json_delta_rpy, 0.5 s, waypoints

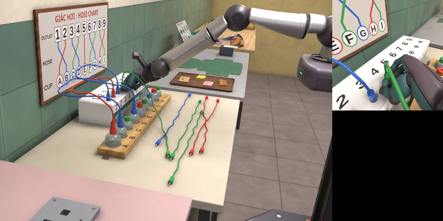R 870 2 102, 66 20 -73, 35 -93 7, 3, tips 22 33 107, 19 57 107, 7 46 63, -10 43 56, -22 42 51. Base. Camera 368 1385 566, 19 -92 -35, -97 -23 6

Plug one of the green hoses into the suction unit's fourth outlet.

{"arm": {"position": {"x": -4.4, "y": -2.3, "z": 2.3}, "rotation": {"roll": 0.1, "pitch": -0.1, "yaw": 0.2}, "grip": 0.11, "thumb": {"thumb_x": -0.9, "thumb_y": -7.5, "thumb_z": 0.7}, "index": {"index_x": -1.1, "index_y": 7.7, "index_z": 0.2}, "middle": {"middle_x": 0.0, "middle_y": -0.5, "middle_z": 1.5}, "ring": {"ring_x": 0.0, "ring_y": -0.5, "ring_z": 1.0}, "little": {"little_x": -0.2, "little_y": 0.0, "little_z": 0.3}}, "base": {"forward": 0.1, "left": 0.0, "turn_left": 0.0}}
